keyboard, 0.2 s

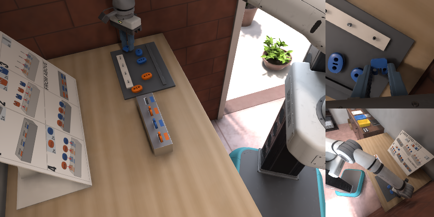R -165 621 815, -6 100 -7, -78 0 62, 25. Base. Camera 664, -4 78 63, 100 5 0

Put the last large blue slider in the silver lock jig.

> d2 r6 s6 e3 j1 x10
